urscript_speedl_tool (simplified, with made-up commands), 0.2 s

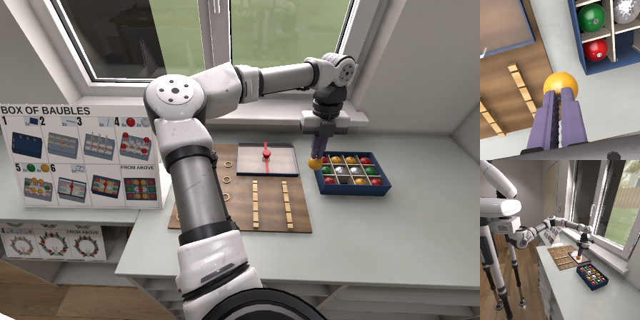R 218 416 440, 2 98 -19, 100 -3 -6, 5. Base. Head 16 45. Camera 559, 0 71 71, 100 0 0

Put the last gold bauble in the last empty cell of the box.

speedl(in_tool([-0.023, 0.239, -0.021, 0.03, 0.42, -0.03]), a=5)
rq_move(239)
set_base([0.000, 0.000, 0.00])
set_head([0.00, 0.00])
